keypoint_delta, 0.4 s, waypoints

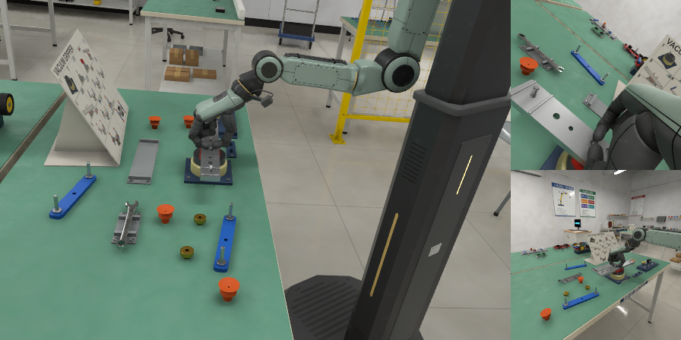R -61 544 1077, -4 100 -1, -98 -4 -19, 0, tips 22 42 129, 24 68 131, 8 54 76, -13 51 67. Base. Camera 1432, 6 48 87, 99 -11 0

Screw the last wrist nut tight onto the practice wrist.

R502503499496500497505501511t502511495i503488493m500500500r500500500 B500500500
